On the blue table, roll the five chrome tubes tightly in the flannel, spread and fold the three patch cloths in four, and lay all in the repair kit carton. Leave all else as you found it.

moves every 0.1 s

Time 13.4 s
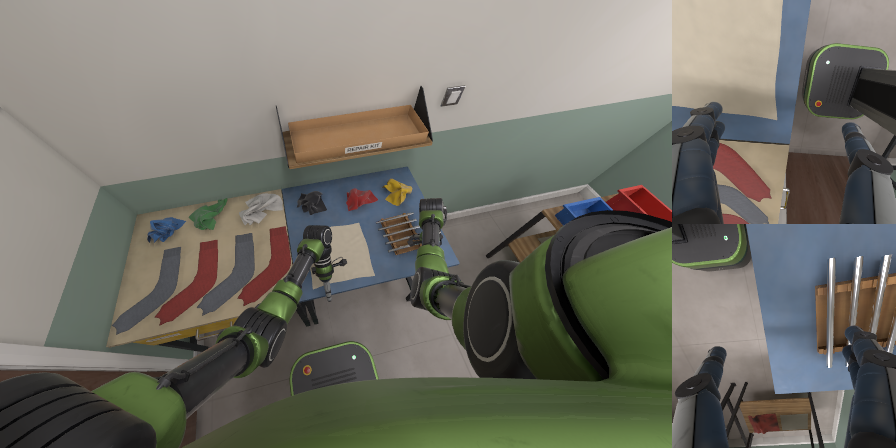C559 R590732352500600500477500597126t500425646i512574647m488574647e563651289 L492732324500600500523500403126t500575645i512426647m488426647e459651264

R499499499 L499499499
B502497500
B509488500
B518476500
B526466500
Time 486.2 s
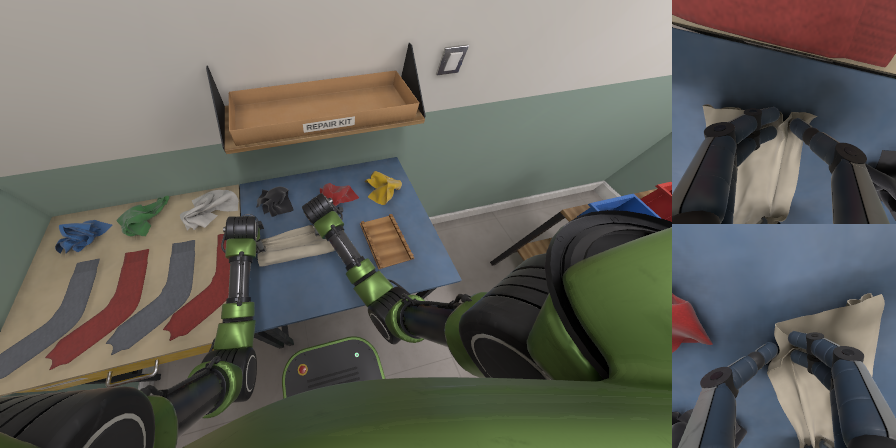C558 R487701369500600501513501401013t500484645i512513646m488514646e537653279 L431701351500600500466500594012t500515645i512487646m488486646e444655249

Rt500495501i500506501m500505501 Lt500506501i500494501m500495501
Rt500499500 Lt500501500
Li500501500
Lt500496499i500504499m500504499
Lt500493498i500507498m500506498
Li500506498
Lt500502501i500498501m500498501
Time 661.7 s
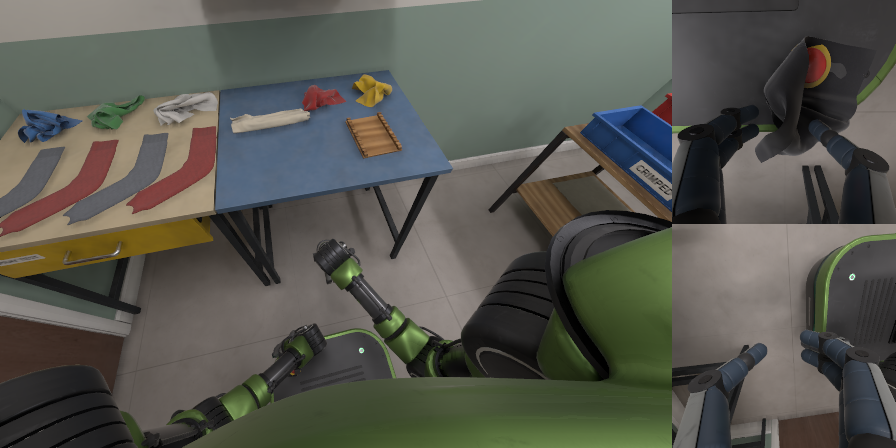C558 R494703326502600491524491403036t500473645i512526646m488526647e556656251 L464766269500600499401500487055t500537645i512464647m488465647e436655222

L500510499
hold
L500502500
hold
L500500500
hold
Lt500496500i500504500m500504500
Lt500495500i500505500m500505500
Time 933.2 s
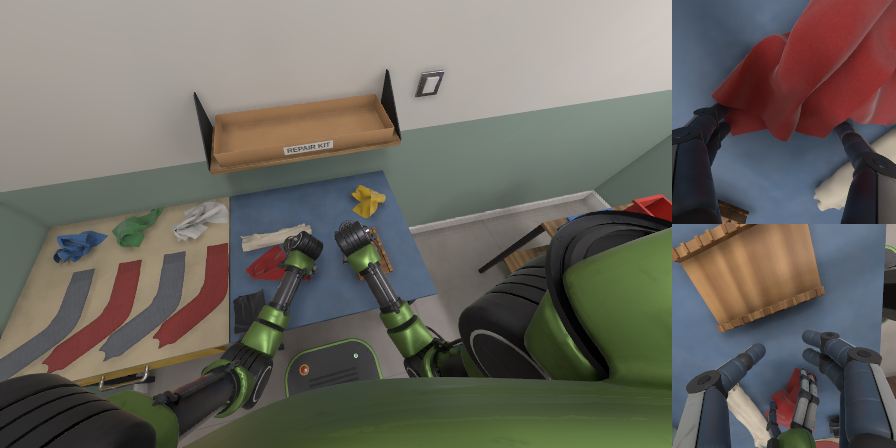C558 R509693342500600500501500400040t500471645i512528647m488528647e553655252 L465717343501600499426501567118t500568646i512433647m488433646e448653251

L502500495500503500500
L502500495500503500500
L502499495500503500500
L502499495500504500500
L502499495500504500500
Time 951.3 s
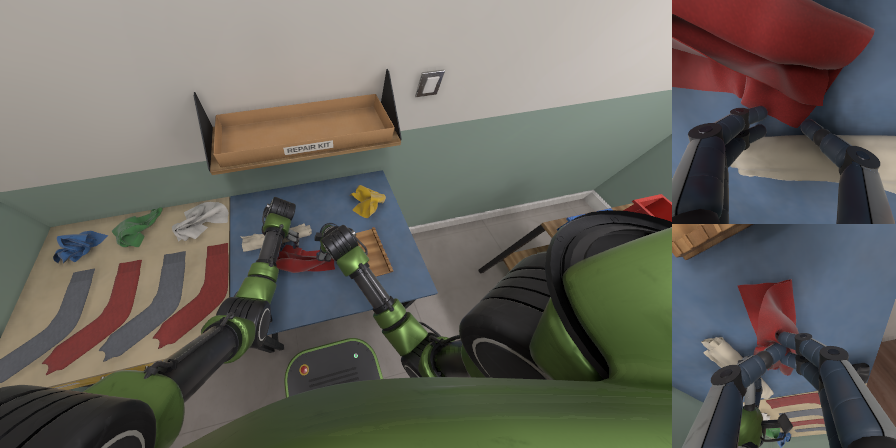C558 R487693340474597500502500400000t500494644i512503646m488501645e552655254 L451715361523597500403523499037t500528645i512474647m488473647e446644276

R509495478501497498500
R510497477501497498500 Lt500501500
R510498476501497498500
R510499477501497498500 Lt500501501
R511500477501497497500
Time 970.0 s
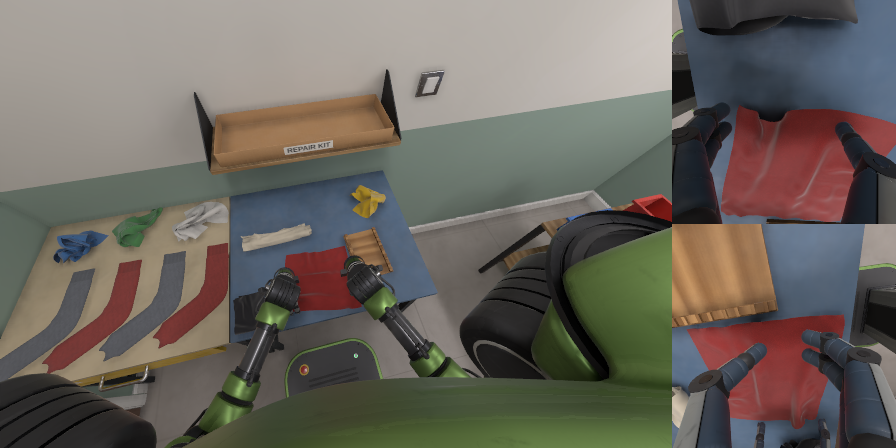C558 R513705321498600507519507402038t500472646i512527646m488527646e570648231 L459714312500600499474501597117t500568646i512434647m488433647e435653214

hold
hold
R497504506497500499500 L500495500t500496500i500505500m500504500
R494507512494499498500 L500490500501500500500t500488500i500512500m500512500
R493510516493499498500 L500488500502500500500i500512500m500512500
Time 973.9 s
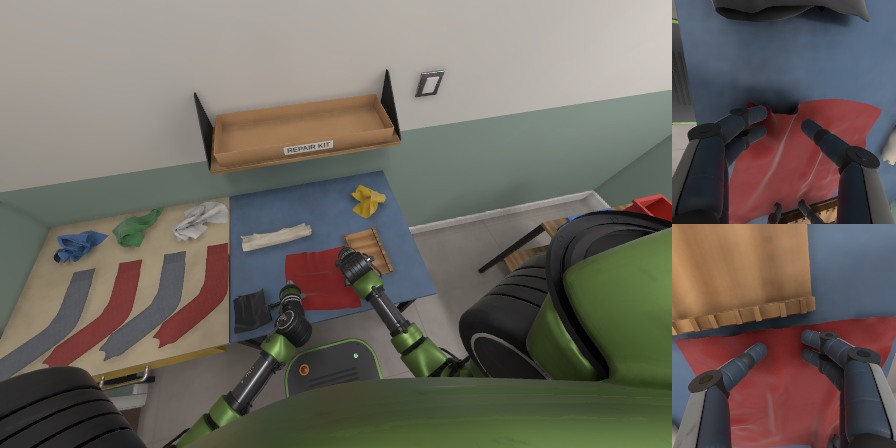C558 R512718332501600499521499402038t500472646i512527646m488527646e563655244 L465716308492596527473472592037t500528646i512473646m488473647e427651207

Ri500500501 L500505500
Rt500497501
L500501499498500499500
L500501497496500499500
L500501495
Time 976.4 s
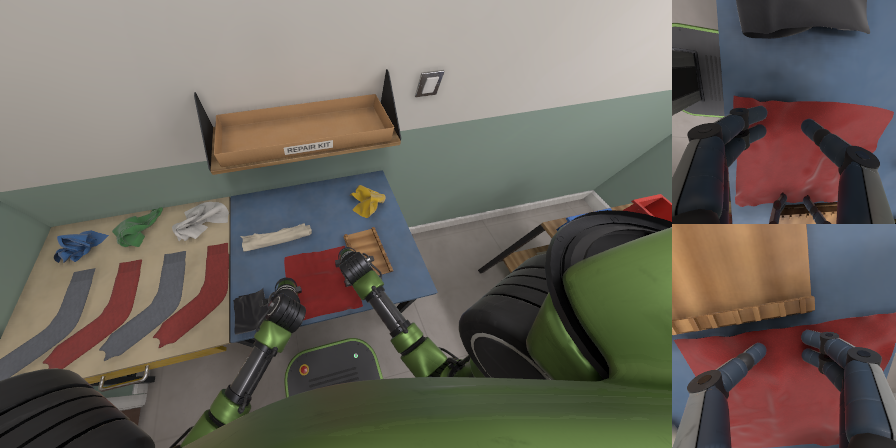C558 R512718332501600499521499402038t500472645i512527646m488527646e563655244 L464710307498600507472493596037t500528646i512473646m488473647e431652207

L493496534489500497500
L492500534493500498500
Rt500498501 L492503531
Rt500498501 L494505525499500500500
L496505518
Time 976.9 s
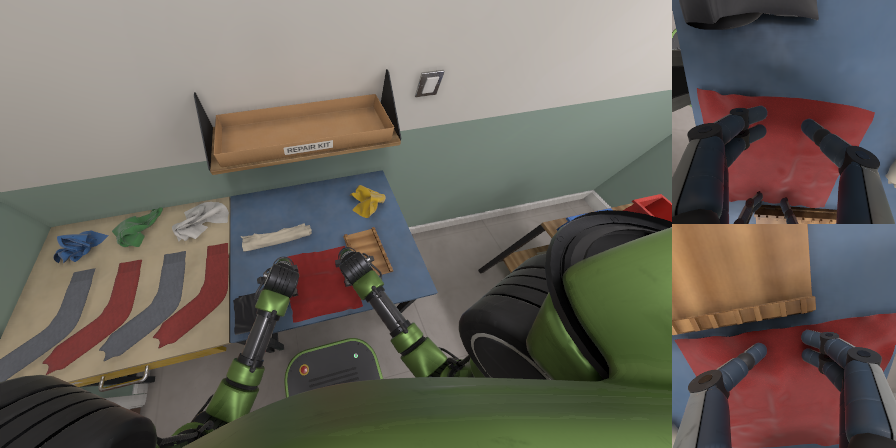C558 R512718332500600499521499402038t500472646i512527646m488527646e563655243 L461710319501600498472502596037t500528646i512473646m488473647e441656220

L498504510
hold
hold
hold
R501500500 L500501498
R502497501 L499503498
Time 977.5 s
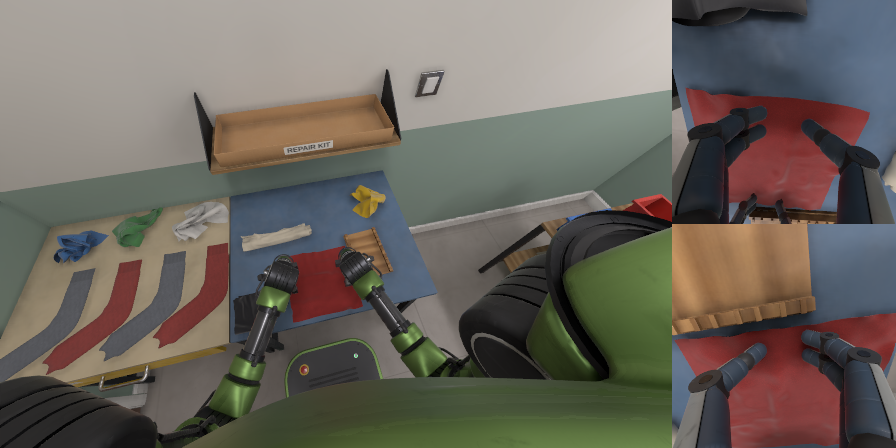C558 R512718332500600499521499402038t500472646i512527646m488527646e563655244 L461711322500600499472501596037t500528646i512473646m488473647e442656223

R502495501 L499505498
R501493501t500499500 L500506498
R500494500t500501499 L500506498
L501506497
R500498499 L501506497
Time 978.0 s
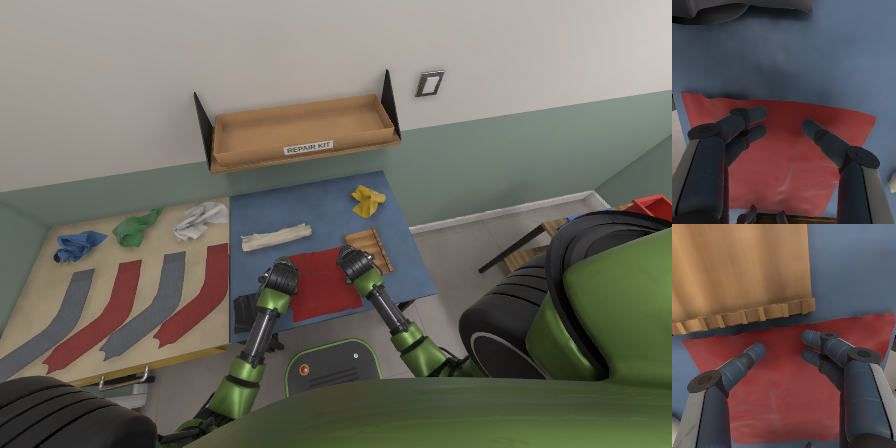C558 R510714331501600498520498402039t500471646i512527646m488527646e559653242 L458712320500600499473502596037t500528646i512473646m488473647e438654222

Rt500501500 L501506498
L500505498
R500501499 L500504498
R500502499 L500504498
R500503499 L500504499
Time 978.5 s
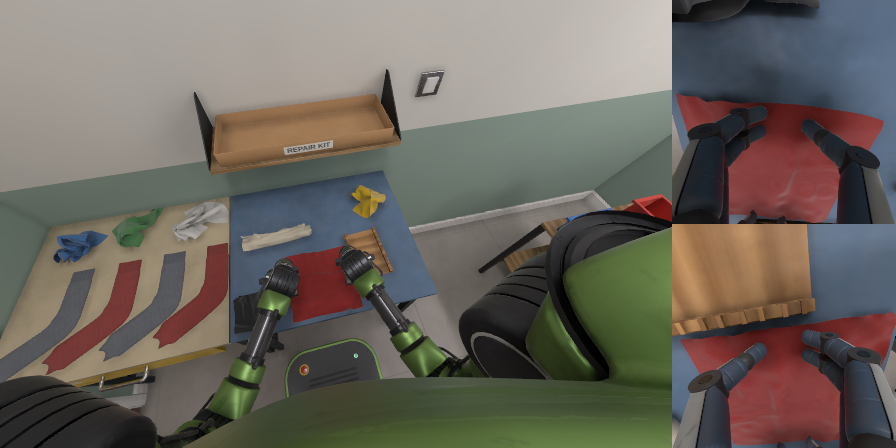C558 R510715331501600498520498402038t500472646i512527646m488527646e559653242 L458715320500600499473501596037t500528646i512473646m488473647e438654221

R500504499 L500504499
R500505499 L500504499
R500505499 L501504499
R500504499 L501504499
L500503500
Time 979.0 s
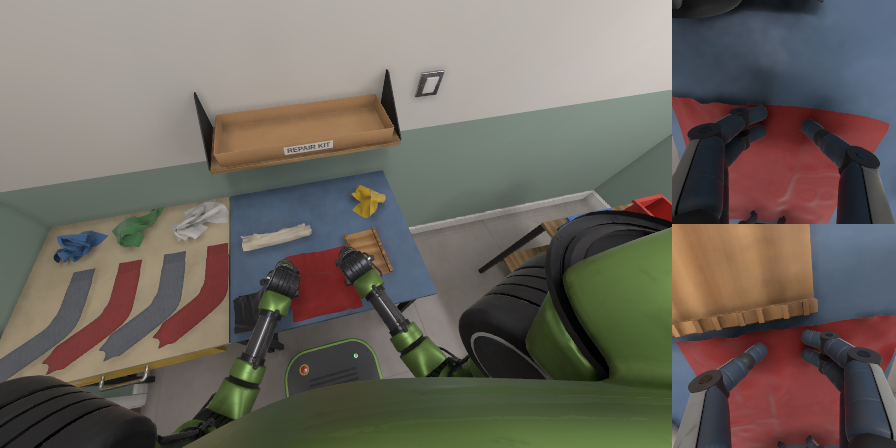C558 R510716331501600499520499402037t500473645i512527646m488527646e559653242 L458716320500600499473501596037t500528645i512473646m488473647e438654221

hold
Rt500499500
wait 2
R500502499t500504500i500496500m500496500 Lt500496500i500505500m500505500
hold
Rm500496500 L500502499t500496500
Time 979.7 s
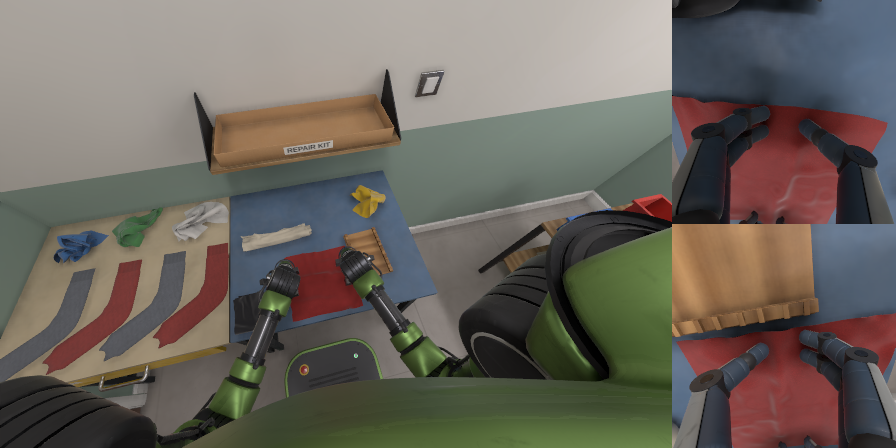C558 R512718333500600499521499402032t500475645i512524646m488524646e563655244 L461718321500600499472501596030t500524645i512477646m488477647e441656222

Rt500504500i500496500m500496500 Lt500496500i500505500m500505500
Ri500496500m500496500 Lt500496500i500505500m500505500
Rt500504500m500496500 Lt500496500m500505500
Ri500496500m500496500 Lt500496500i500505500m500505500
Rt500503501i500496501m500496501 Lt500496500i500504500m500505500
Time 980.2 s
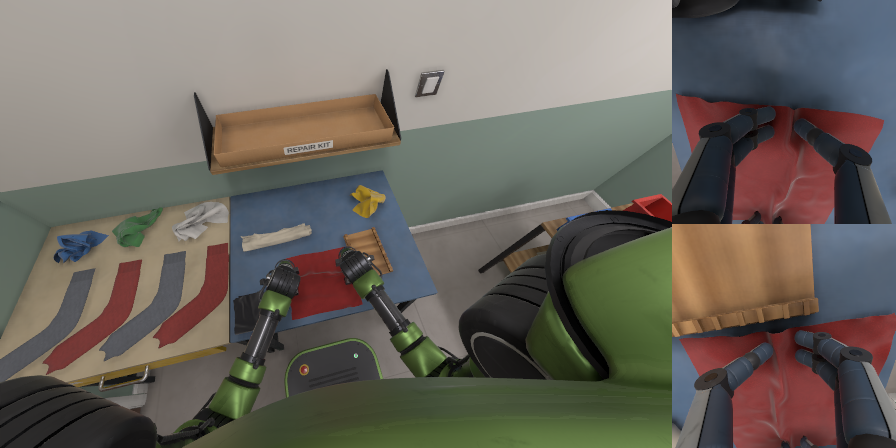C558 R512718333500600499521499402024t500479645i512520646m488519646e563655244 L461718321500600499472501596020t500520645i512482646m488483646e441656222

Rt500503501m500496501 Li500504500m500505500
Rt500504500i500496500m500495500 Lt500497500i500504500m500505500
Rt500505500i500494500m500494500 Lt500497501i500504500m500505500
Rt500505500m500494500 Lt500497501i500504500m500505500
Ri500495500m500495500 Lt500496500i500504500m500505500
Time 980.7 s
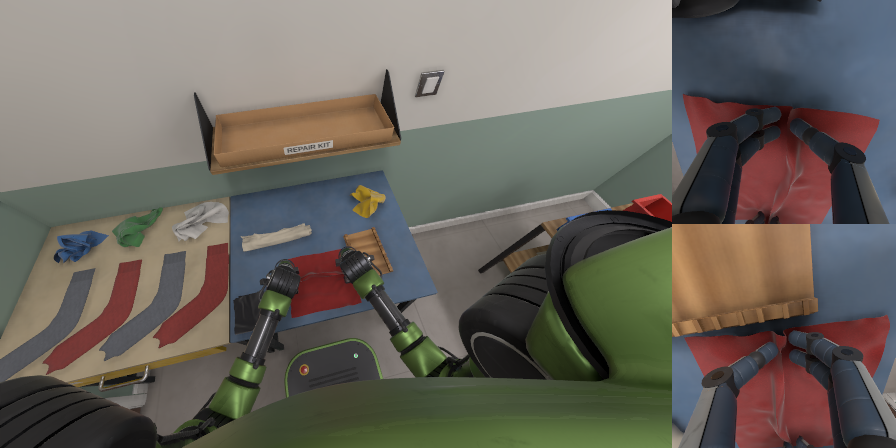C558 R512718333500600499521499402010t500485645i512513647m488512647e563655244 L461718321500600499472501596008t500515645i512489646m488490647e441656222

Rt500504500i500495500m500495500 Lt500496500i500504500m500505500
Rt500504500i500495500m500494500 L500502498t500496500i500504500m500505500
Rt500504500i500495500 Lt500496500i500504500m500505500
Rt500504500i500495500m500494500 Lt500496500i500505500m500505500
Rt500504500i500494500m500494500 Lt500495500i500505500m500506500
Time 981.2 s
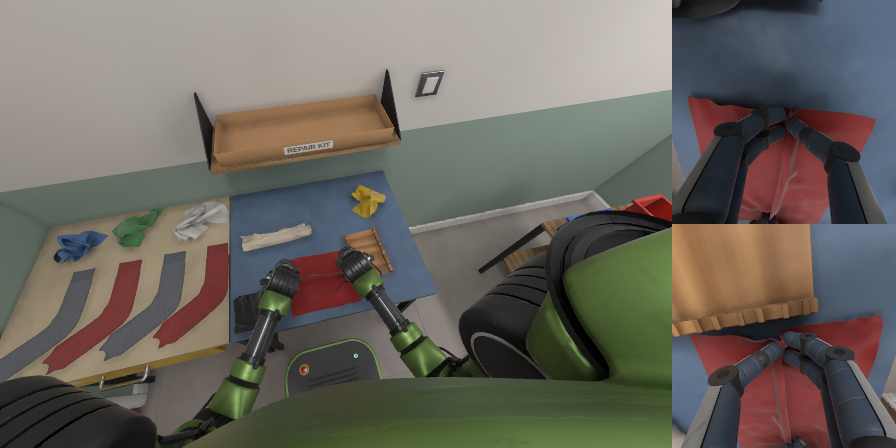C558 R512718333500600499521499402000t500490645i512508647m488506647e563655244 L461718321500600499472501596000t500511645i512493647m488495647e441656222

Rt500504500i500495500m500494500 Lt500499500i500505500
Rt500505500i500494500 Li500506500m500502499
Rt500506498i500495498m500495498 Lt500493497i500505498m500507497
Rt500517491i500486493m500486493 Lt500482491i500512493m500515492
Rt500527484i500478488m500478488 Lt500473485i500518489m500521488
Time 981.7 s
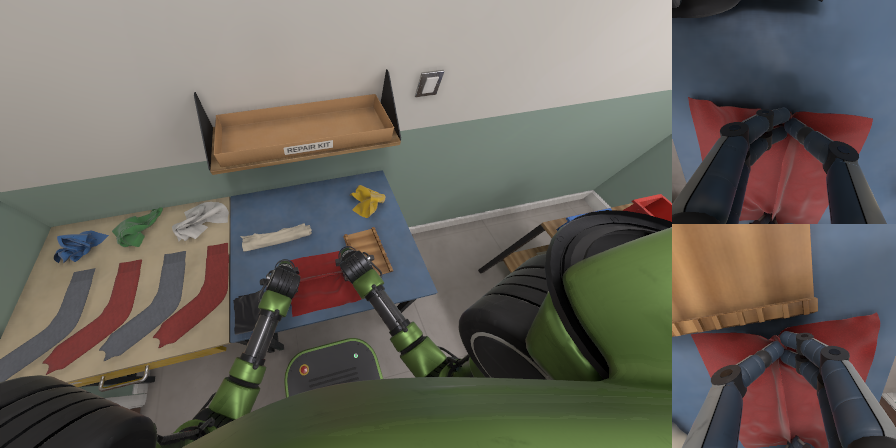C558 R512718333500600499521499402000t500491646i512504647m488502647e563655244 L461718321500600499472501596000t500509645i512498646m488497647e441656222

Rt500529482i500476487m500476486 L500502499t500472483i500520488m500523487
Li500519489
Lt500474484
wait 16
R501501499 L500500499
R501498499 L500497499
R501494499 L500494499
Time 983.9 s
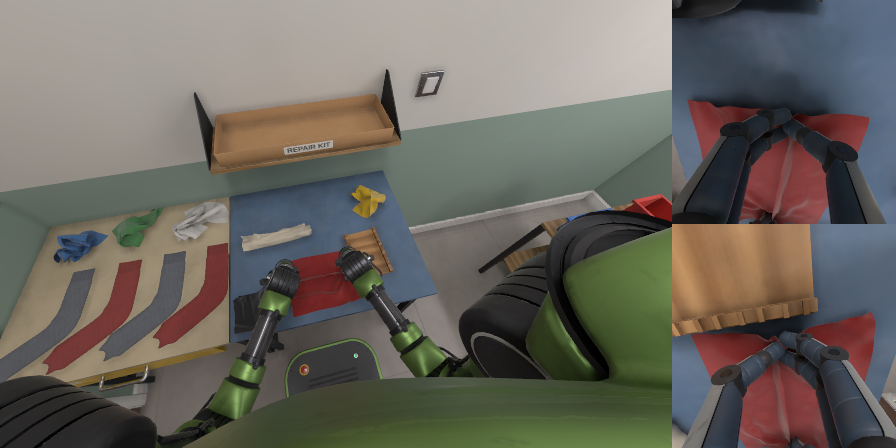C558 R512718332501600499521499402000t500492645i512504647m488501647e563655244 L461718320500600499472501596000t500507644i512499646m488498647e441656222

R500490499 L501490499
R499487499 L501487499t500475485
R499485498 L501484499
R499485498 L501484499
R500486499 L501485499
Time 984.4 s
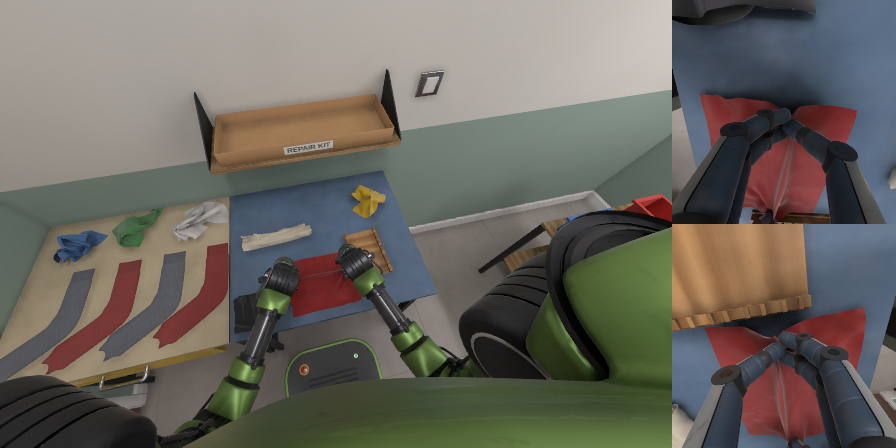C558 R510710331501600499520499402000t500492645i512503647m488501647e560653242 L459710320500600499473501596000t500507644i512499646m488498647e438654221

R500490499
L500495500
hold
hold
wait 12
R500497499 L500497499
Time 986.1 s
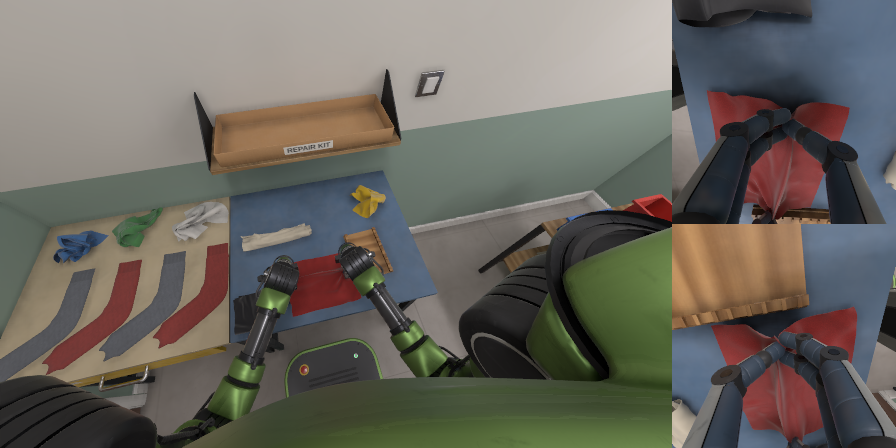C558 R510709331501600498520498402000t500492645i512503647m488501647e560653242 L459709320500600499473501596000t500507644i512499646m488498647e438654221

R499493499501500501500 L500493499
R499488499 L500488499501500500500
R499484500502500501500 L499484499502500501500
R498481500502500500500 L499481500503500501500
R498480500503500500500 L499480500
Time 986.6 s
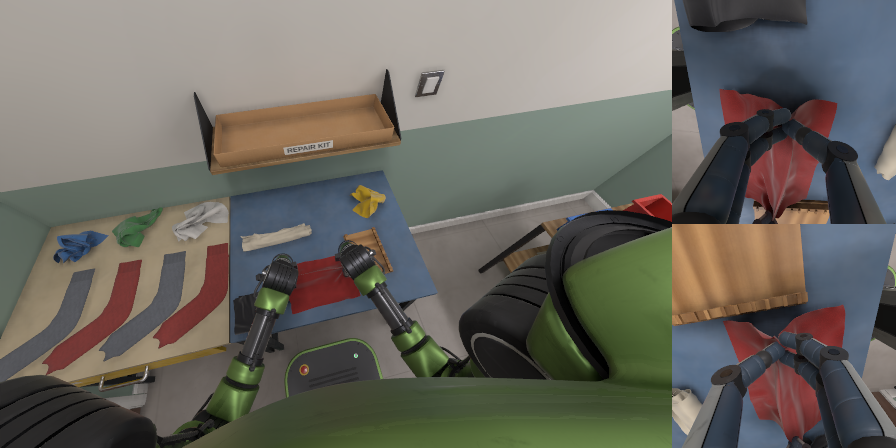C558 R509704331500600500520500402000t500492645i512503647m488501647e560653242 L458704320500600500473500596000t500507644i512499646m488498647e438654221

R498479501 L498479501502500500500
R498479501503500501500 L498479501502500500500
R497478502503500501500 L498478502503500501500
R497479502504500501500 L498478502504500501500
R497479504504500501500 L497479503504500501500
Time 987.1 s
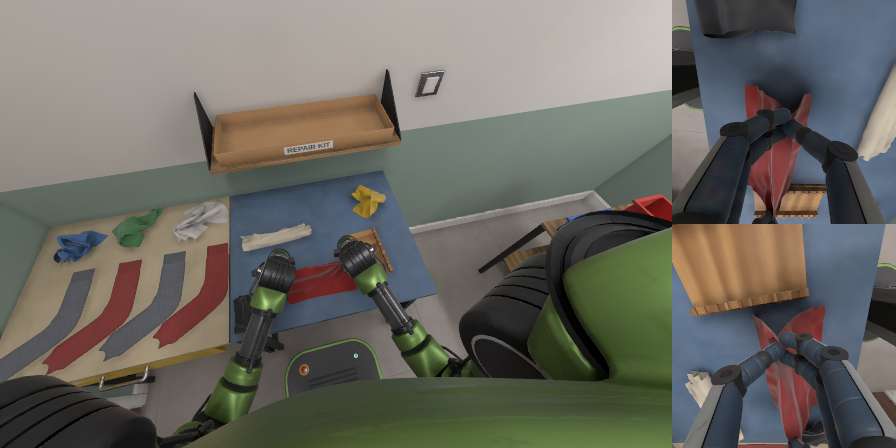C558 R508695332499600504520504402000t500492645i512503647m488501647e560653242 L458695321499600504473496596000t500507644i512499646m488498647e438654220

R496479505504500501500 L497480505504500501500
R496480507504500501500 L496481507504500501500
R495482509504500501500 L496482509505500501500
R495485512505500501500 L495484512506500502500
R494487515506500501500 L495487515506500502500
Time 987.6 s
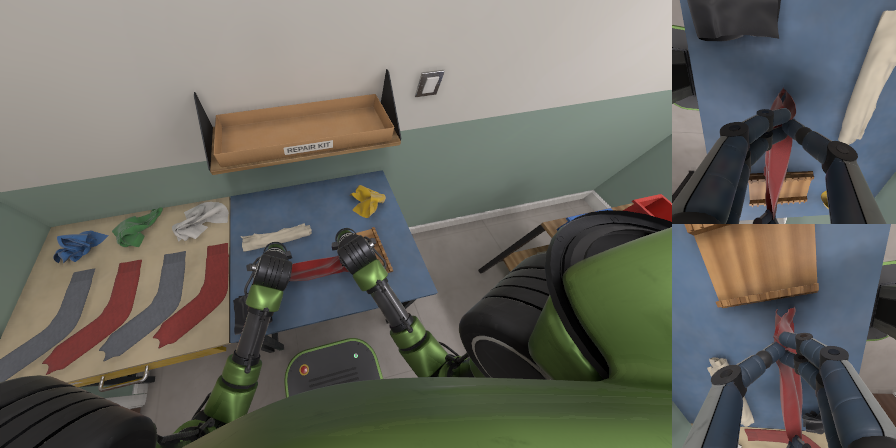C558 R506686336497599511520512403000t500492645i512503647m488501647e559653244 L456686325498599512473488596000t500507644i512499646m488498647e438654221

R494490516507500501500 L494490517506500502500
R494492517507500501500 L494492517506500501500
R494494518506500502500 L494494517506500501500
R494495519506500502500 L494496518506500501500
R494497519506500502500 L494497519507500502500
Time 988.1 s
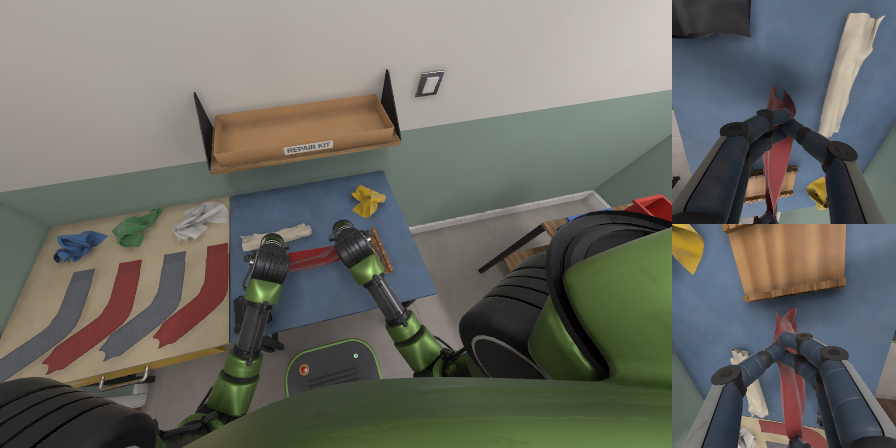C558 R503683344495598520519521404000t500492645i512503647m488501647e557654247 L453683333496598520474479594000t500507644i512498646m488498647e439654225

R494499519507500501500 L494499519507500502500
R494500519507500501500 L494500519507500502500
R495502518506500501500 L494502518506500501500
R495503517506500502500 L495502517506500501500
R496504516505500501500 L496504516505500501500
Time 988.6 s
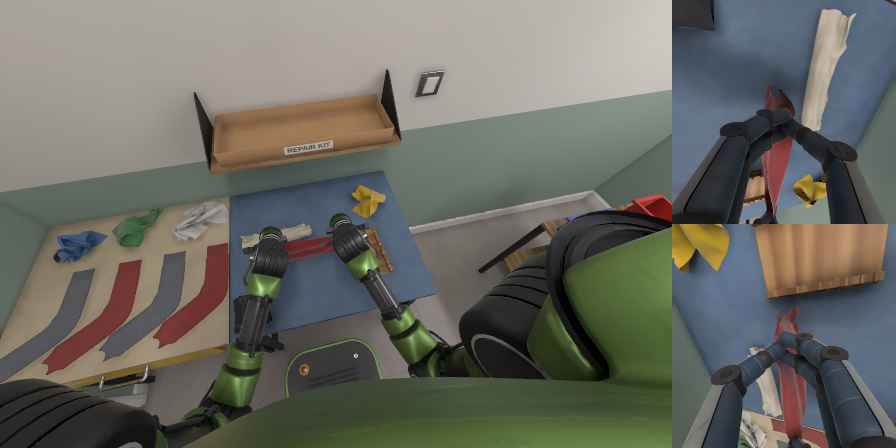C558 R501684353494595529519530406000t500493645i512503647m488501647e555654250 L451683342493595529474470592000t500507644i512498646m488498647e440655227

R496503513505500501500 L497503513504500501500
R497503509 L497503509503500501500
L498501505
R500500501
L500500500501500500500
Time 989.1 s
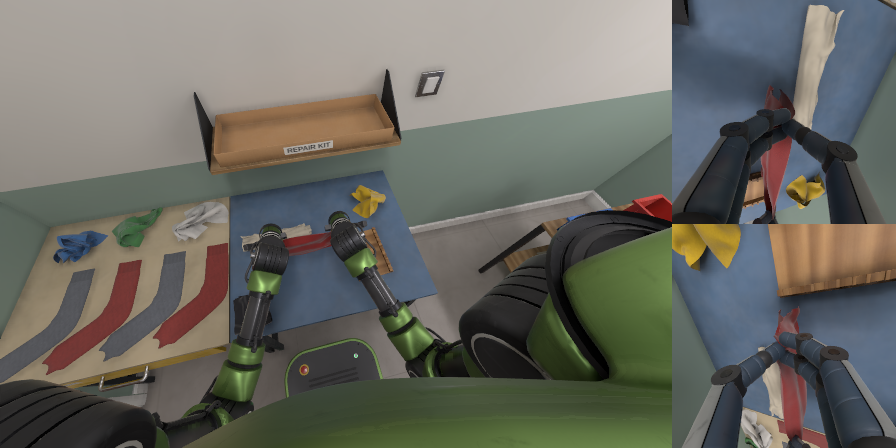C558 R500685357493594533519534408000t500493645i512503647m488501647e554655251 L449685346492594533475466591000t500507644i512498646m488498647e441655229

hold
hold
hold
hold
hold
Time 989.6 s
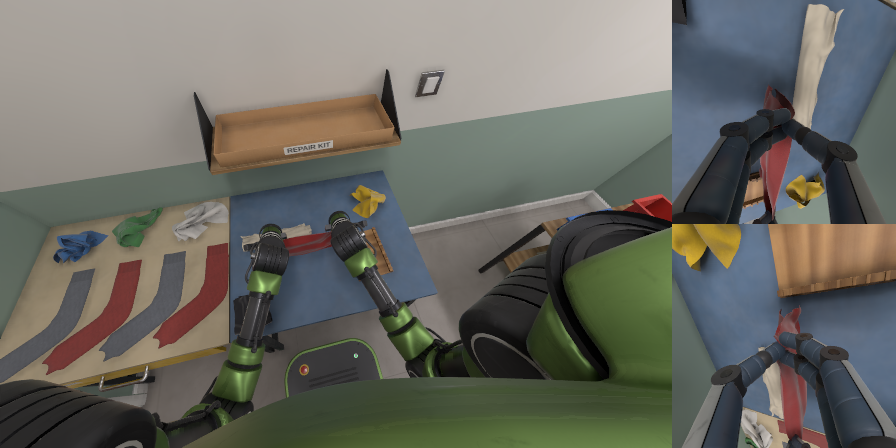C558 R500685357493594533519534408000t500493645i512503647m488501647e554655251 L449685346492594534475466590000t500507644i512498646m488498647e441655229

hold
hold
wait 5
R501501497501500500500 L501501496
R501503495 L502503494501500500500
R502506491502500501500 L502505490502500500500
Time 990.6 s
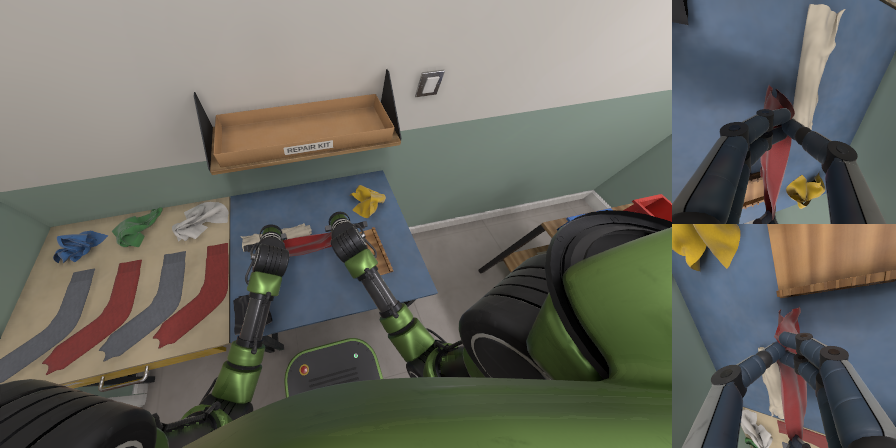C558 R500685357493594534519534408000t500493645i512503647m488501647e554654251 L450685346492594534475465590000t500507644i512498646m488498647e440655228

R503507488503499501500 L503507487
R503508485503499501500 L503508484503500501500
R504509483503500501500 L504509483503500501500
R504509482503500501500 L504509482504500501500
R504509481503500501500 L504509482
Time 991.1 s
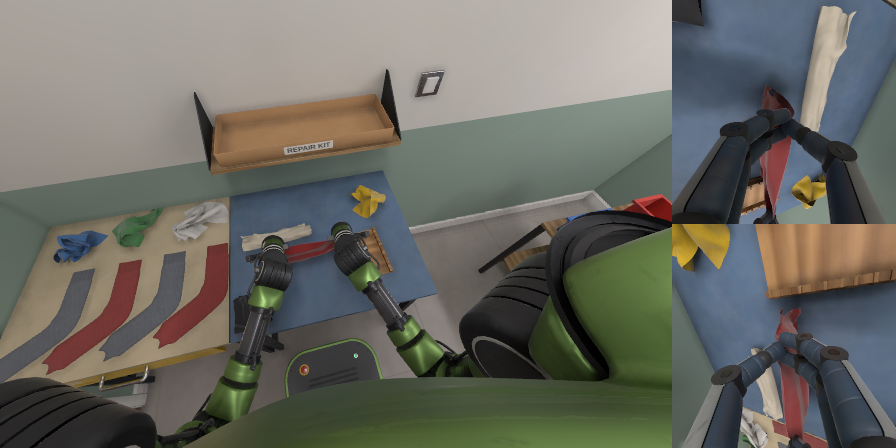C558 R501689351491592537518538410000t500493645i512503647m488501647e559653244 L451689340492592538475461589000t500507644i512498646m488498647e438654220

R504508481503500500500 L504508481503500501500
R504507481503500501500 L505507481503500501500
R505507481503500501500 L505508480503500501500
R505508481503500501500 L505508481503500500500
R504509481503500500500 L504509481503500500500
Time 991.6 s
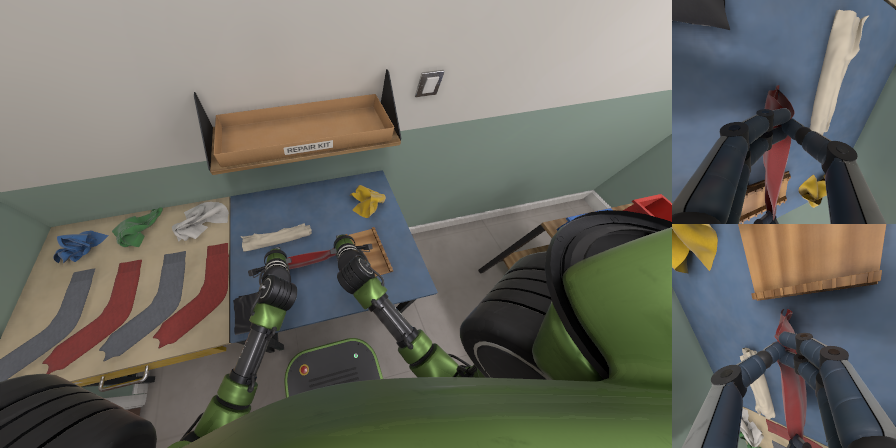C558 R503693343490590542518543411000t500493645i512503647m488501647e566651237 L453692332490590542475457587000t500506644i512498646m488498647e434652212

R504510482503500500500 L504509482
R504510483 L504510483502500500500
R504511483 L504511483
R504512484501500501500 L504512484502500500500
R503512484502500501500 L504513484
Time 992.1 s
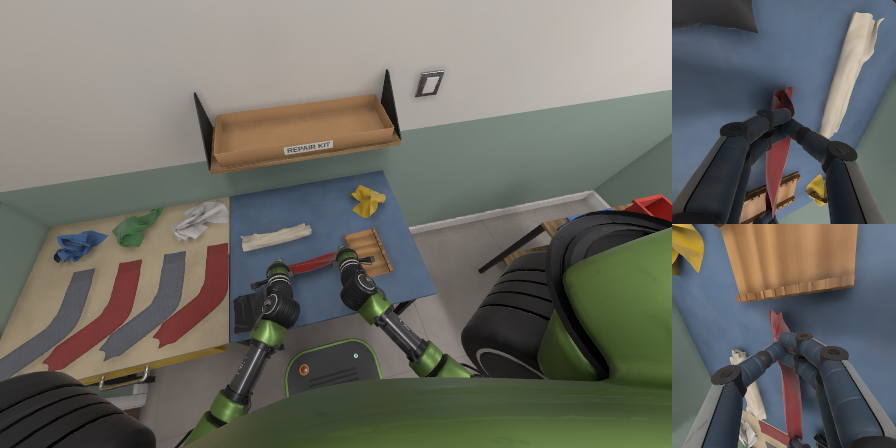C558 R507699337490589544519545413000t500493645i512503647m488501647e576650235 L457699325490589544474455585000t500506644i512498646m488498647e433652206

R503513485 L503513485502500501500
R503514485502500500500 L503514485
R503515486 L503515486
R503515486501500500500 L503515487501500500500
R503515488501500500500 L503516487501500500500
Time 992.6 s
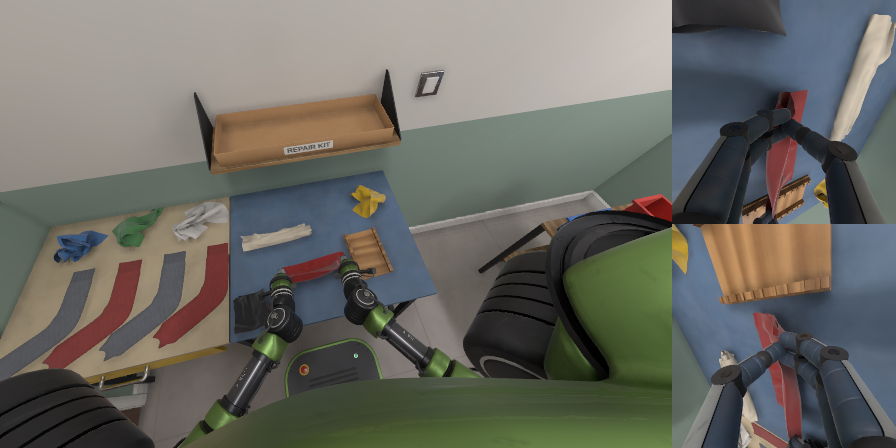C558 R508705331489588546519547414000t500493645i512503647m488501647e582648235 L458705319489588546475453584000t500506644i512498646m488498647e428650203

R503516488501500501500 L503516488
R503517488 L503516488501500500500
R503517489501500500500 L502517489501500500500
R502516490502500500500 L502516490502500500500
R502515491 L502515491
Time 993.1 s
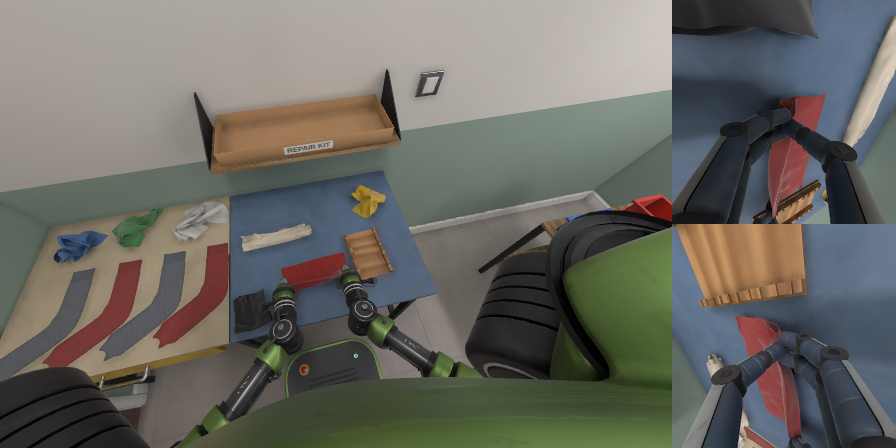C558 R509712326489587548518549415000t500493645i512503647m488501647e586647236 L459712314489587548475451583000t500506644i512498646m488498647e425649203

R502513493 L502513493
R501509495 L501510495
hold
R500502499
hold
